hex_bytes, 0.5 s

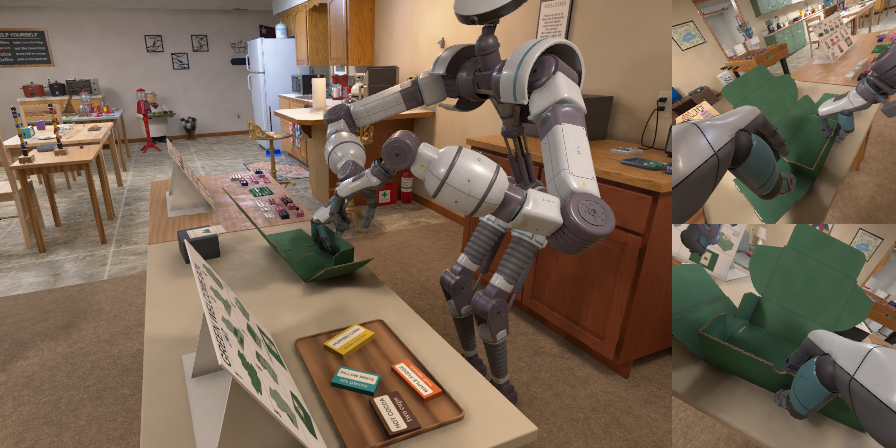R -32 564 1305, 6 99 -15, -91 -1 -42, 0, tips 22 43 152, 34 60 154, 6 61 151. L 45 411 1131, 2 98 21, 99 1 -16, 31, tips 21 -32 153, 29 -84 155, 6 -84 154. Base. Camera 586, -1 35 94, 100 2 0

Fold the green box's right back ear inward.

7F67FD7EF8119F97B6FFF8027FF7F48008008007FA811808A097109D78F98CD436BB6800800800800800800800800800800800800
